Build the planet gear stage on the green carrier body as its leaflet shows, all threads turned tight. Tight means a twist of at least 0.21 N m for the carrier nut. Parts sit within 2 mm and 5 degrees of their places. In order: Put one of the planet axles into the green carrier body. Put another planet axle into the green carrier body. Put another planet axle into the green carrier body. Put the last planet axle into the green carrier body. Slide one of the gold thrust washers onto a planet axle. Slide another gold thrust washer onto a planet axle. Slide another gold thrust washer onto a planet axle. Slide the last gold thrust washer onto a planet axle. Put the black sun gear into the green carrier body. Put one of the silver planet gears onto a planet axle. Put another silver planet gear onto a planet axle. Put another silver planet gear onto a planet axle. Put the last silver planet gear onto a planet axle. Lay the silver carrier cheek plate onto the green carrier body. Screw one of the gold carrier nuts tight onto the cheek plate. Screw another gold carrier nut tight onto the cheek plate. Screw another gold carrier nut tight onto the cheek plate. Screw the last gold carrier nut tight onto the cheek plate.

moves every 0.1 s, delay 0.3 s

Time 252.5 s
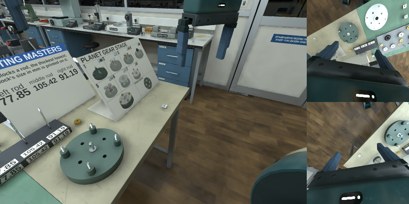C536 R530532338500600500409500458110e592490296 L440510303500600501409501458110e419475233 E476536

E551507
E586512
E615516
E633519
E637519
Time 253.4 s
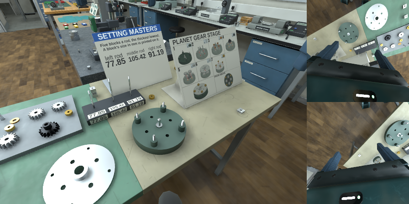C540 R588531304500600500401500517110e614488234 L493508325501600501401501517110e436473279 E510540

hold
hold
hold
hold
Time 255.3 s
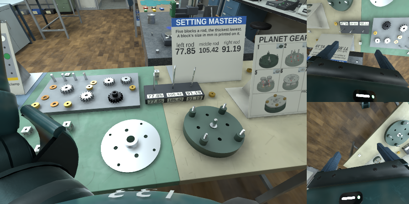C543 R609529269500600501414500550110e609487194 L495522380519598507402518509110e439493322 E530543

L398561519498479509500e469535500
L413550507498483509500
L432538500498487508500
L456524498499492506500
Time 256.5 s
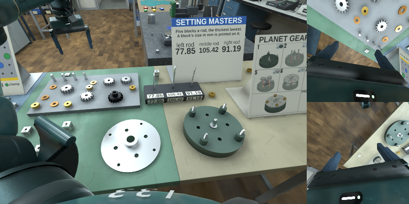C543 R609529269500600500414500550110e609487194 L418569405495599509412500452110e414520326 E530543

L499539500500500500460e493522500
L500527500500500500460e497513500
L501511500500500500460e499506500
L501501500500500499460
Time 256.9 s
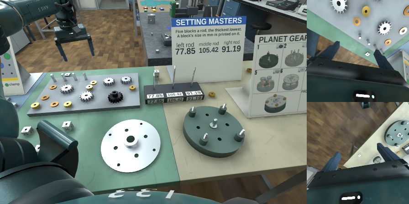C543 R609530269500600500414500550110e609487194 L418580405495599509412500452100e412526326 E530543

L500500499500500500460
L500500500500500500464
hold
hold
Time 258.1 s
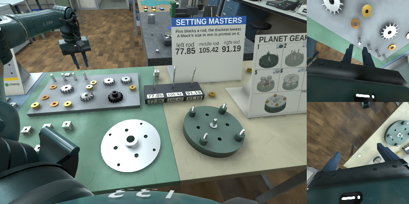C543 R609529269500600500414500550110e609487194 L417591405495600508412500452028e410531325 E530543

L500510500
L500504500500500500472
hold
hold
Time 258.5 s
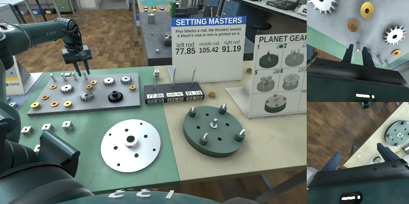C543 R609529269500600500414500550110e609487194 L416600404495600508412500452028e410534326 E530543

hold
hold
hold
L500498500
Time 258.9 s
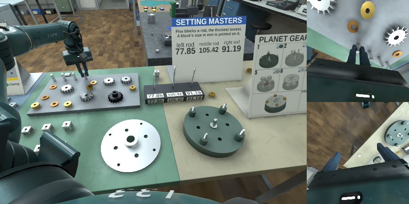C543 R609529269500600500414500550110e609487194 L416601404495600508412500452011e410535326 E530543

L500488500
L500476500
L500466499
L502462498
L512463490
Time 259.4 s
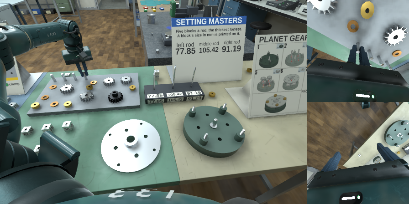C543 R609529269500600500414500550110e609487194 L416599404495600509412500452010e410534325 E530543

L524468480
L535479470
L543490463e484499486
L547498460e488500489
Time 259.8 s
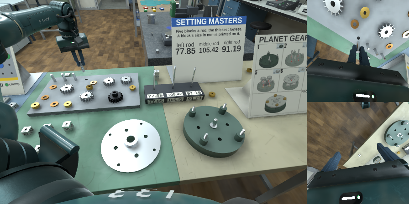C543 R609529269500600500414500550110e609487194 L419584402495600509412500452010e408530323 E530543

L548500460e493502494
L548501459e497500497
L548501459500500500500
L549501460
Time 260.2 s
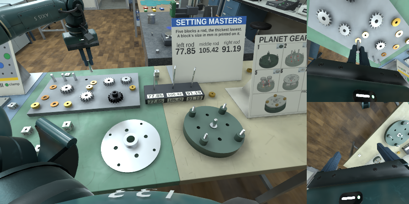C543 R609529269500600500414500550110e609487194 L436578388495599509412500452010e401529318 E530543

L549501461
L551501463
L552501465e523483515
L554501467
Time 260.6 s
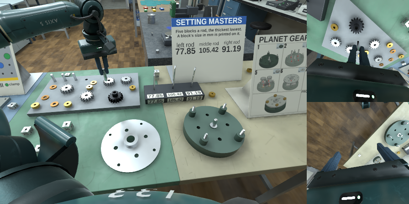C543 R609530269500600500414500550110e609487194 L456578371495599510412500452010e401529318 E530543

L555500470
L557500473
L558501475
L558501477e553483516
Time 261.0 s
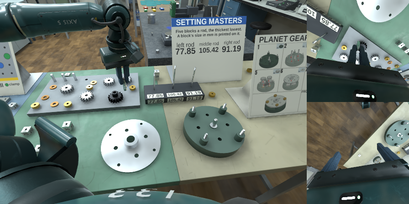C543 R609529269500600500414500550110e609487194 L478578356495599509412500452010e410522324 E530543

L559500480e556484512
L560500483e558488509
L561500484
L561500485
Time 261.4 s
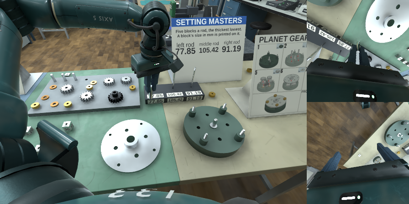C543 R609530269500600500414500550110e609487194 L502578345495599509412500452010e431515332 E530543

L561500486
L561500487
L561500487
L560502487501500499500e558504483
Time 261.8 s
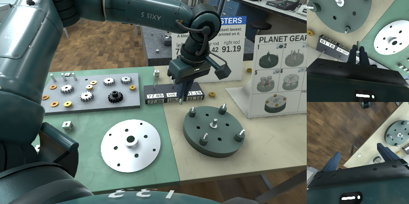C543 R609530269500600500414500550110e609487194 L528578338495600508412499452010e456512335 E530543

L556505487
L542515491
L526525495
L511530499
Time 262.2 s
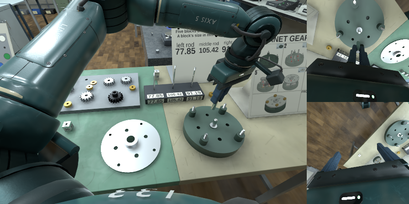C543 R609530269500600500414500550110e609487194 L553578332495600508412499452010e482514330 E530543

L503528501
L500518501
L500506500
hold
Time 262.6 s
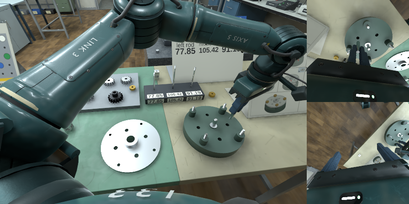C543 R609530269500600500414500550110e609487194 L566587329495600509412500452010e494520326 E530543

hold
hold
hold
L500500500
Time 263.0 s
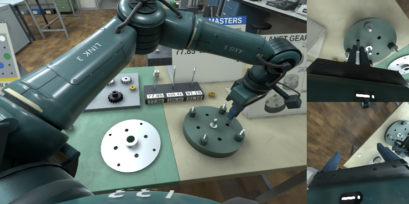C543 R609530269500600500414500550110e609487194 L566592329496600509412500452010e495522326 E530543

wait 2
L500501500
L501503500
L501505500499500500500
L500505500
L500505500
L500505500
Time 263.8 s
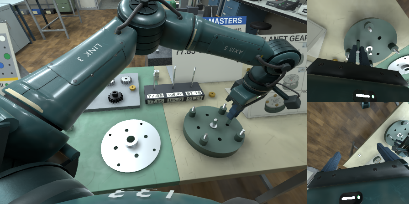C543 R609530269500600500414500550110e609487194 L566593329496600509412500452010e495523326 E530543

L500505500
L500505500
L500505500
L500504500
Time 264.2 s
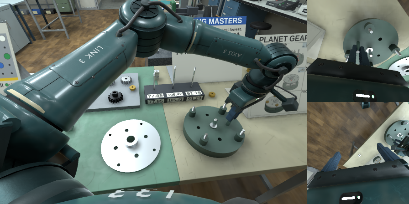C543 R609530269500600500414500550110e609487194 L566595329496600508412500452010e495524326 E530543

L500504500
L500505500
L500505500
L500504500
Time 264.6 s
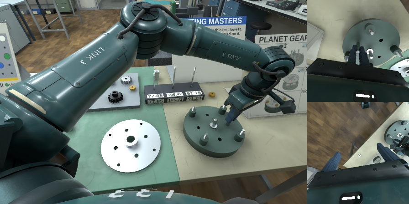C543 R609530269500600500414500550110e609487194 L566597329496600508412500452010e495525327 E530543

L500503500
hold
hold
L500502500500500500512
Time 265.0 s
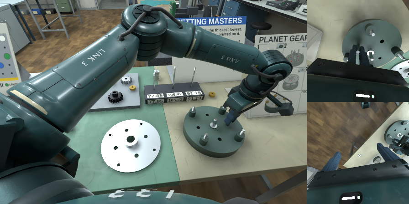C543 R609530269500600500414500550110e609487194 L566599330496600508412500452010e495526327 E530543

hold
hold
hold
L500491500
L500476500
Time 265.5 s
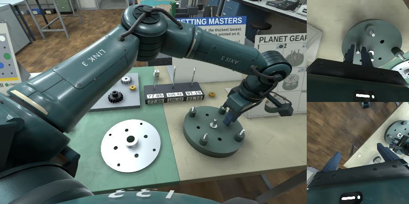C543 R609530269500600500414500550110e609487194 L566599329496600508412500452022e495526327 E530543

L490468502
L473470505
L457480509e457479515
L446490512500499500500e448483516
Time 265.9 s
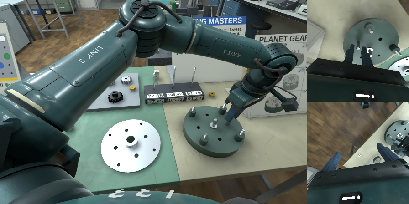C543 R609530269500600500414500550110e609487194 L566593329496600508412500452022e495524327 E530543

L440497512e443489515
L439500512
L439500513500499500506
L439501513
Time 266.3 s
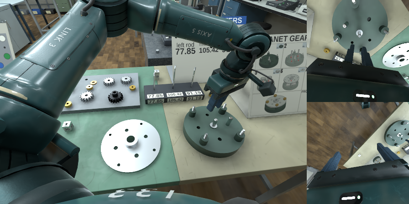C543 R609529269500600500414500550110e609487194 L547585334496600508413501451022e478516332 E530543

L439501513499499501500
L439501513499499501500e440504494
L439501514e441506489
L440500515500499501500e442510485
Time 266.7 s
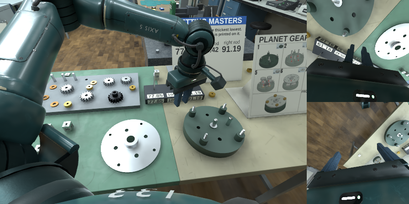C543 R609530269500600500414500550110e609487194 L521585339497600509413501451022e452515336 E530543

L441500518e445514482
L442501521500499501500e448517479
L442501523e453519477
L443501526499499501500e458520476
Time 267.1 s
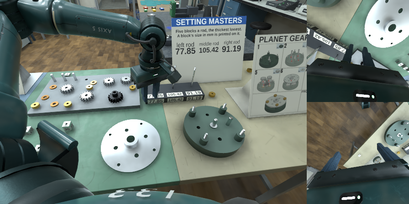C543 R609529269500600500414500550110e609487194 L495585345496600508414501449028e427518331 E530543

L445500528499498500500e466519477
L446501530
L447501532
L448500535501499501500
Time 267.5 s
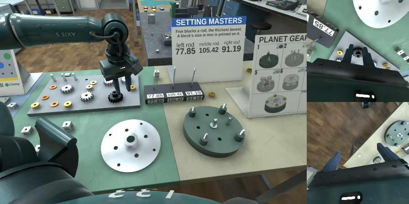C543 R609530269500600500414500550110e609487194 L471585355496600508414501448028e406526322 E530543

L449500536
L450500537500499501500
L450500538
L451500538
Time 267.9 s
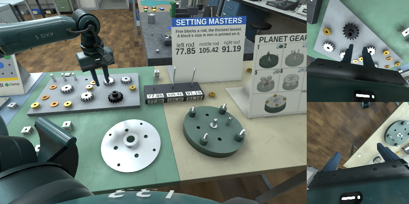C543 R609530269500600500414500550110e609487194 L449585369496600508415501447028e397533314 E530543

L451501539501499500500e508492508
L451501539e512491513
L454502537501499501500e516492515
L459507532500499501500
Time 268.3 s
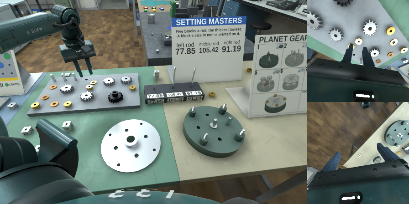C543 R609530269500600500414500550110e609487194 L427586385496600507416501446028e396534313 E530543

L468512526
L478518519
L489516511
L496508505
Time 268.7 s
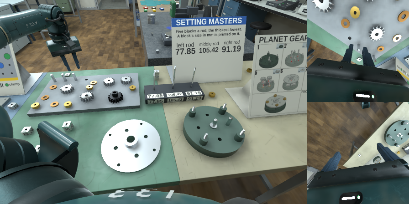C543 R609530269500600500414500550110e609487194 L408588399496600507417501445028e402531319 E530543

hold
hold
hold
hold
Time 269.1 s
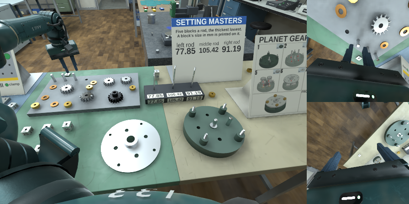C543 R609530269500600500414500550110e609487194 L404593403496600507417500445028e407533323 E530543

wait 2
L500509499
L500517499
L499519500
L500515500
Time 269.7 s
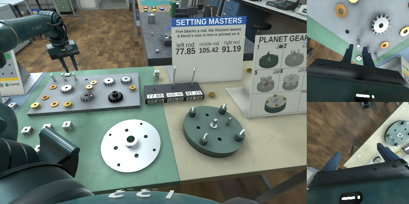C543 R609530269500600500414500550110e609487194 L404593403495600508417500445028e407533323 E530543

L500509500
L500503500500500500472
hold
hold
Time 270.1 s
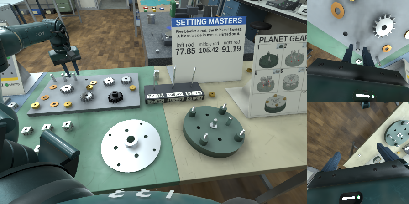C543 R609530269500600500414500550110e609487194 L404600403495600508417500445028e407535324 E530543

hold
hold
hold
L500498500
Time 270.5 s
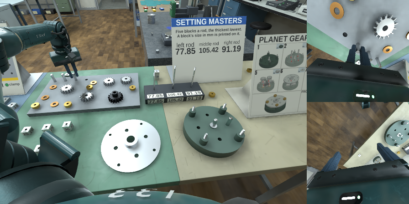C543 R609530269500600500414500550110e609487194 L404601403495600508417500445011e407535324 E530543

L500488500
L500476500
L500467500
L502463498
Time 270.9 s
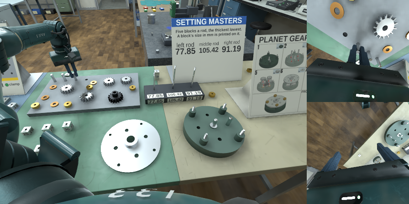C543 R609530269500600500414500550110e609487194 L404600403495600508417500445010e407535324 E530543

L513463490
L525467481
L538479471
L547491465
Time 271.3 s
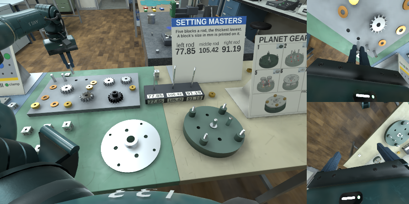C543 R609530269500600500414500550110e609487194 L405586402495600508417501445010e406531323 E530543

L550498462
L551499462
L551500461
L552501461500500500500
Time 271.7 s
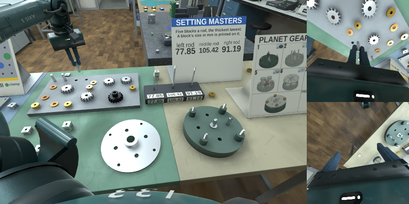C543 R609530269500600500414500550110e609487194 L422578389495600508417500445010e399531316 E530543

L552501461
L552501462
L553501463e511487510
L554501464
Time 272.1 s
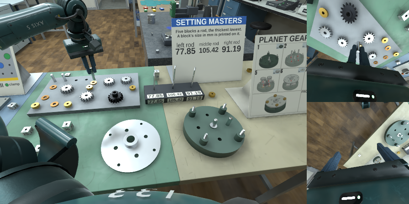C543 R609530269500600500414500550110e609487194 L443578373495599509417500445010e396533313 E530543

L555500465
L555501466
L556501468
L557501468e542477522
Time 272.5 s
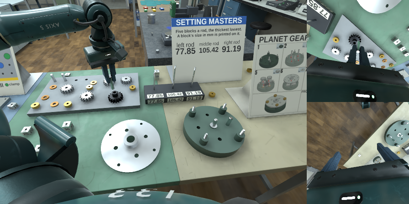C543 R609530269500600500414500550110e609487194 L466578358495599509417500445010e401529317 E530543

L558501469
L558501471
L559501472500500499500
L560501473e560484512
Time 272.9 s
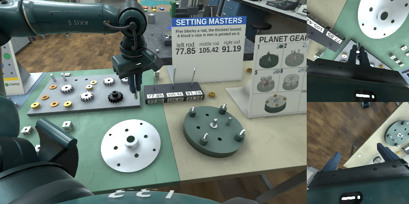C543 R609529269500600500414500550110e609487194 L489578344495600508417500445010e415521326 E530543

L560501473e563486507
L560500474e562491503
L559500474e563495498
L559501474e563497493
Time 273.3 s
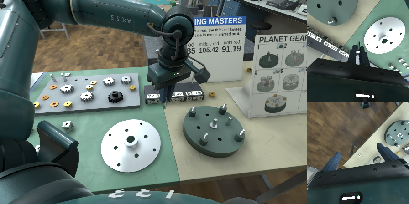C543 R609530269500600500414500550110e609487194 L514578333495599509417501445010e439513333 E530543

L559502474e562500489
L556504476e558503486
L543514481
L527526488
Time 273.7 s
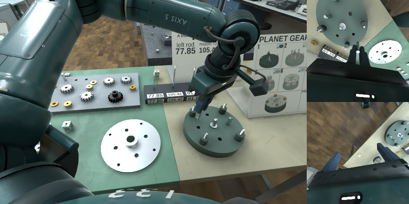C543 R609529269500600500414500550110e609487194 L539578322495600508417500445010e465510333 E530543

L512532495
L504530498
L501518500
L500506500
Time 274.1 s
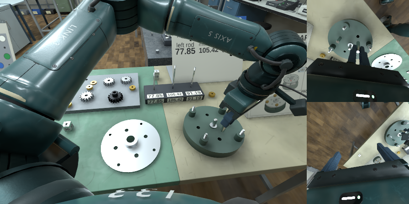C543 R609530269500600500414500550110e609487194 L554585315495600508417500445010e485513329 E530543

hold
hold
hold
hold
hold
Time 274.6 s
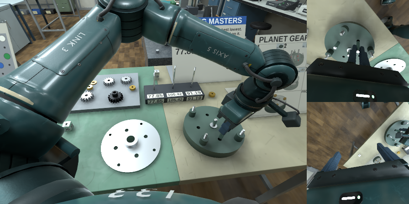C543 R609530269500600500414500550110e609487194 L555592315496600508417501445010e487517329 E530543

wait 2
L500501500
L500503500499500500500
L501505500
L501505500
L500505500
L500505500
L500505500
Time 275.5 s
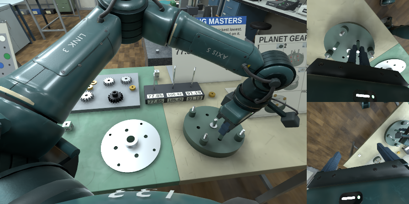C543 R609530269500600500414500550110e609487194 L555593315496600507417500445010e487518329 E530543

L500505500
L500505500
L500505500
L500505500
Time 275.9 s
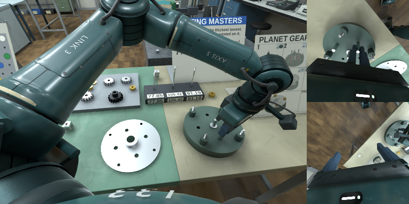C543 R609530269500600500414500550110e609487194 L555595315496600507417500445010e487519329 E530543

L500504500
L500504500
L500504500
L500504500
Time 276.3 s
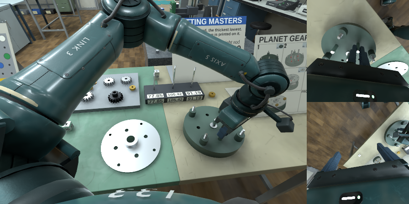C543 R609530269500600500414500550110e609487194 L555597315496600507417500445010e488521330 E530543

hold
hold
L500500500
hold
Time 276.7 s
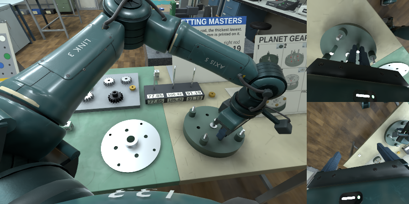C543 R609530269500600500414500550110e609487194 L555598315496600507417500445010e488521330 E530543

hold
hold
L500500500500500500512
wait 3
L500495500
L500481500
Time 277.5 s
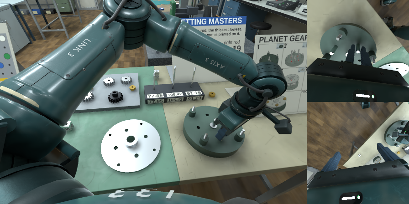C543 R609530269500600500414500550110e609487194 L555598315496600507417500445022e488521330 E530543

L494470503
L478470511500499500500
L462478520
L451489526
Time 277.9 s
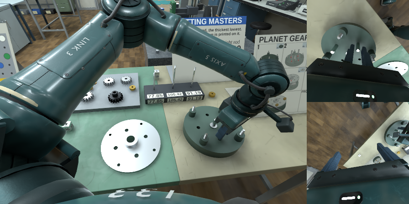C543 R609530269500600500414500550110e609487194 L555595315496600507417500445022e487520330 E530543

L446496529501499501500e445496511
L444499529e444498507
L445500529501499501500e443500503
L445501529e444503499
